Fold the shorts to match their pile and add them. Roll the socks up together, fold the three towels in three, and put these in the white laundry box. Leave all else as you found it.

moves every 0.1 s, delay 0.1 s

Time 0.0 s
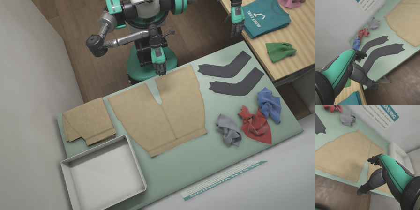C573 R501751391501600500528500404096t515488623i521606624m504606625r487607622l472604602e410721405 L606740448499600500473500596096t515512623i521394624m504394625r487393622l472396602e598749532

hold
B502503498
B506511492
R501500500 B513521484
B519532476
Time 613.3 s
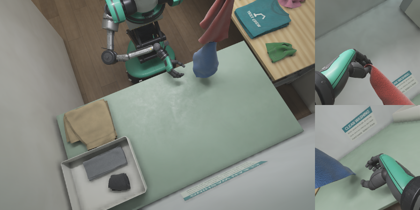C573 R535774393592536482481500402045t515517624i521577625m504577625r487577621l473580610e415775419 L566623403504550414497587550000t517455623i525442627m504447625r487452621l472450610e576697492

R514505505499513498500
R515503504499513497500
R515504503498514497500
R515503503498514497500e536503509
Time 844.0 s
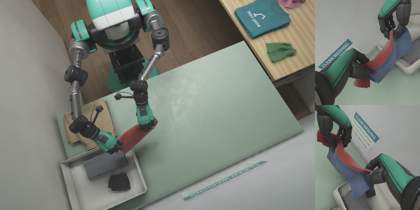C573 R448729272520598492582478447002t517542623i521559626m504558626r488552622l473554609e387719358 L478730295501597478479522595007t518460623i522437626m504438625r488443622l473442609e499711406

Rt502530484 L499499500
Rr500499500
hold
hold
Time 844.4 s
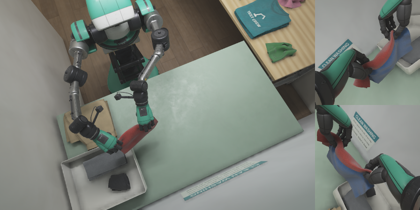C573 R447729272520598492582479447002t518542623i522559626m504558626r488551622l473554609e386720358 L477729294501597478479522595007t518460623i522437626m504438625r488443622l473442609e499711406

B501500499
B505499495
B511497490
B517496486
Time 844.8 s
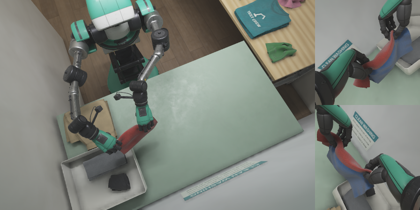C573 R447729272520598491582478446002t518542623i522559626m504558626r488551622l473554609e386720358 L477729294501597477480522595007t518460623i522437626m504438625r488443622l473442609e499711405

B521495481
B525494477
B529493474
B531492472
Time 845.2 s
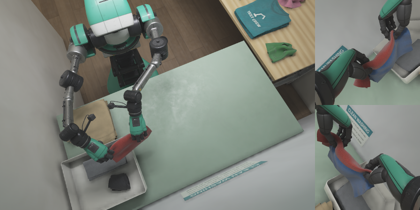C573 R436729260519598490578479441002t517542623i522559626m504559626r488551622l473554609e381720351 L468729281499597478485522596007t518460623i522437626m504438625r488443622l473442609e497711393

B533491470
Rl500499500 B534491470
R499499500m500488494 B533492470
B531492472
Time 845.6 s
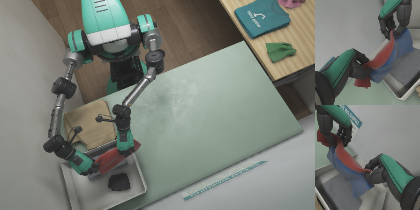C573 R420730246519598489573479435002t517542623i522559626m504559626r488551622l473553609e374720341 L453730263498597478494522597007t519460623i522437626m504438625r488443622l473442609e492711373

B529493474
B526494476
B522495479
B518496484
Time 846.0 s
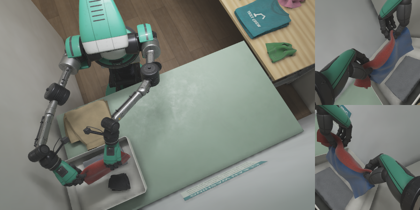C573 R405730235518598487568479430002t517541623i522559626m503559626r488551622l473553609e366719333 L439730250496598478501522598007t519460623i522437626m504438625r488444622l473442609e486711356

B513497490
B506498495
hold
hold
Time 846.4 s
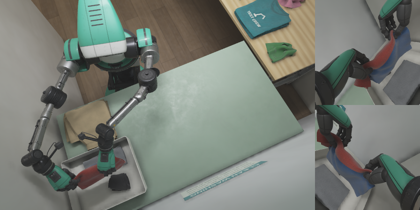C573 R400730230517598487566479428002t517541623i522559626m503559626r488551622l473553609e362719329 L434730244495598478503522598007t519460623i522437626m504438625r488444622l473442609e483711348

hold
hold
R500501499500500500500
hold
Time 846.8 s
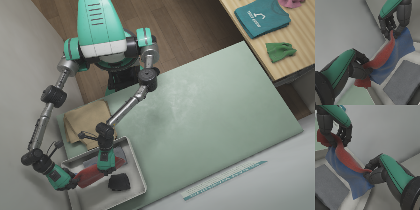C573 R400729231517598487566479428002t517541623i522559626m503559626r488551622l473553609e362719329 L434730245495597478503522597007t519460623i522437626m504438625r488444622l473442609e483711348

hold
hold
hold
L500500500
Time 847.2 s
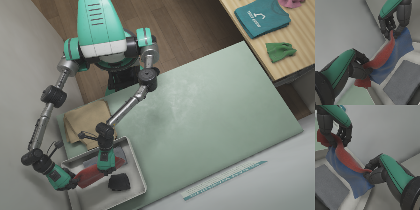C573 R400729231518598487566478428002t517542623i522559626m503559626r488551622l473553609e362719329 L434729245495597478503522597007t519460623i522437626m504438625r488444622l473442609e483711348

hold
hold
hold
hold
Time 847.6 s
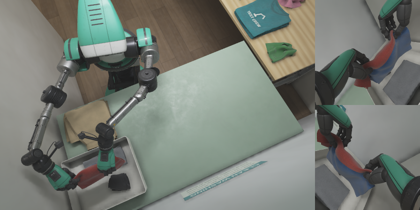C573 R400729231518598487566478428002t517542623i522559626m503559626r488551622l473553609e362719329 L434730245495597478503522597007t519460623i522437626m504438625r488444622l473442609e483711348

hold
hold
hold
hold
